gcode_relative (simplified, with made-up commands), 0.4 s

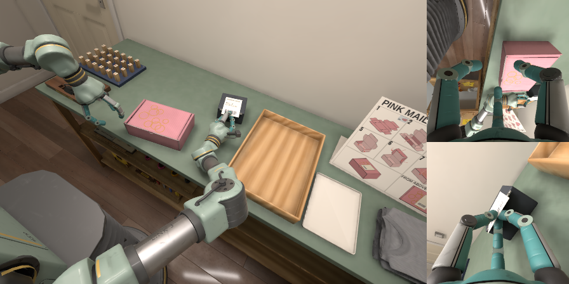R 780 -185 74, 100 8 0, 0 0 -100, 0, tips 0 -9 147, 7 4 146, -6 4 147. L 478 149 143, 15 -28 -95, 73 67 -8, 64, tips 0 40 147, 35 -20 146, -35 -20 146. Base. Camera 209 -388 680, 54 25 -80, 50 -86 7

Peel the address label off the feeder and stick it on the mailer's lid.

T1 G91 G1 X-16.7 Y-1.3 Z50.7
T1 M100 (thumb) 0.0 3.7 -2.0
T1 M100 (index) -4.1 -2.5 -2.1
T1 M100 (middle) 3.8 -2.1 -2.9
T2 G91 G1 X0.1 Y0.2 Z-0.1
